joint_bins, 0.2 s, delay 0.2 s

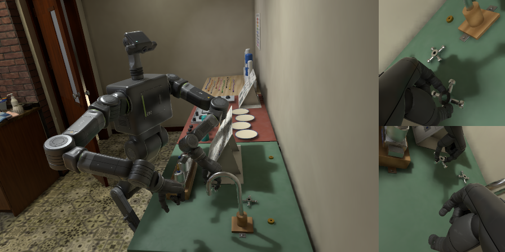R joints 65 71 -78 92 116 -62 -68, 418 -339 132, 0 0 -100, 22 98 0, 22, tips 15 21 124, 15 72 125, 6 44 75, -10 40 66, -21 39 59. L joints 70 2 -100 90 -147 90 -73, 433 -80 60, 0 0 -100, -98 -20 0, 10, tips 15 -29 124, 15 -64 125, 6 -44 65, -10 -41 58, -22 -41 53. Torso joints 374. Base. Camera 978 -911 747, -57 74 -36, 81 57 -11

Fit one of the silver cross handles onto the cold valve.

128 128 128 128 128 128 128 57 128 128 128 128 128 128 128 128 128 128 128 128 128 128 128 136 128 132 155 134 138 124 0 128 125 127 128 130 127 128 128 128 128 127 127 128 128 127 128 128 128 128
